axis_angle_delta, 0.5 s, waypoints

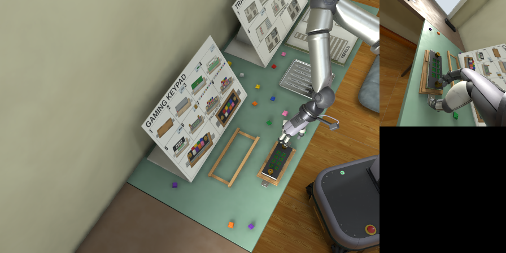R 429 -74 56, -1 0 -100, 99 16 -1, 40, tips 12 13 104, 20 66 106, 5 66 105, -8 34 55. Base. Camera 816 546 1312, -4 -53 -85, -97 24 -10

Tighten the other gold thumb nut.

position: -0.1 -0.6 -1.3; rotation: 0.00 -0.01 1.00 10.7; gripper: 4.0; thumb: 0.0 0.0 0.0; index: 0.0 0.0 0.0; middle: 0.0 0.0 0.0; ring: 0.0 0.0 0.0
base: 0.0 0.0 0.0
